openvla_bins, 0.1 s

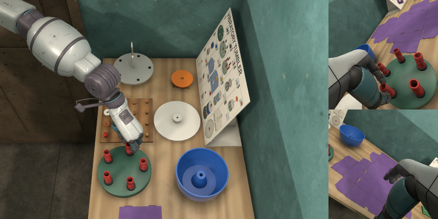R -233 411 788, -4 56 83, 100 -4 7, 119, tips 21 -14 152, 30 130 154, 6 130 154. L -118 116 1134, -2 55 84, -73 -58 36, 11, tips 22 -36 153, 24 -80 155, 9 -55 79. Base. Camera 1098, 3 -55 -83

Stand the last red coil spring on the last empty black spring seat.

128 128 128 128 128 128 255 128 128 128 128 128 128 128 128 128 128 128 128 128 128 128 40 128 128 129 128 128 128 128 127 128 128 128 128
